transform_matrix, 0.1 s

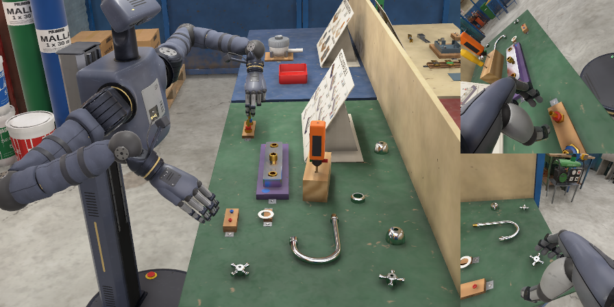R 410 -425 173, 20 46 -86, 92 -40 0, 70, tips 15 4 125, 21 89 125, 4 89 125, -13 89 121, -27 90 109. L 331 356 97, -5 -2 -100, -25 97 0, 40, tips 15 -19 124, 24 -74 125, 6 -75 125, -10 -41 66, -21 -39 60. Base. Camera 825 -1475 838, -27 86 -43, 96 28 -6
right matrix: 0.343 0.918 0.201 0.410 0.793 -0.398 0.461 -0.425 0.503 0.002 -0.864 0.173; gripper: 0.070; thumb: 0.015 0.004 0.125; index: 0.021 0.089 0.125; middle: 0.004 0.089 0.125; ring: -0.013 0.089 0.121; little: -0.027 0.090 0.109
left matrix: -0.968 -0.246 -0.047 0.331 -0.246 0.969 -0.016 0.356 0.050 -0.004 -0.999 0.097; gripper: 0.040; thumb: 0.015 -0.019 0.124; index: 0.024 -0.074 0.125; middle: 0.006 -0.075 0.125; ring: -0.010 -0.041 0.066; little: -0.021 -0.039 0.060
base: 0.000 0.000 0.000

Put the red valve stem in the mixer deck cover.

right matrix: 0.343 0.918 0.201 0.410 0.793 -0.397 0.461 -0.425 0.503 0.002 -0.864 0.173; little: -0.027 0.091 0.109
left matrix: -0.982 -0.187 0.000 0.335 -0.187 0.982 -0.002 0.353 0.001 -0.002 -1.000 0.086; gripper: 0.041; middle: 0.006 -0.074 0.125; little: -0.022 -0.039 0.059
